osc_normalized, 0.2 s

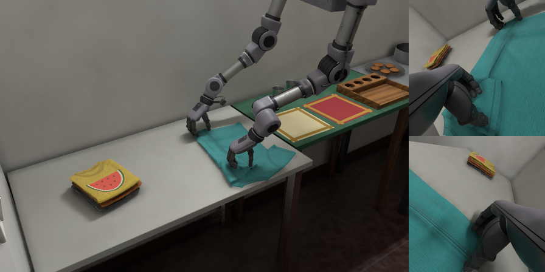R 498 -117 819, -4 6 -100, 97 24 -2, 53, tips 8 -9 123, 22 59 125, 5 59 125, -12 60 122, -31 60 110. L 417 159 819, -1 4 -100, -89 45 3, 42, tips 11 -5 125, 22 -63 125, 5 -62 125, -12 -63 122, -32 -64 109. Base. Camera 926 1294 1703, -26 -81 -52, -95 32 -2

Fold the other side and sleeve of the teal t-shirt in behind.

[0.000, 0.000, 0.000, 0.000, 0.000, 0.000, -0.11, 0.000, 0.000, 0.000, 0.000, 0.000, 0.000, 0.000, 0.000, 0.000, 0.000, 0.000, 0.000, 0.000, 0.000, 0.000, 0.000, 0.000, 0.000, 0.000, 0.000, 0.000, -0.09, -0.011, 0.045, -0.008, 0.000, 0.000, 0.000, 0.000, 0.000, 0.000, 0.000, 0.000, 0.000, 0.000, 0.000, 0.000, 0.000, 0.000, 0.000]
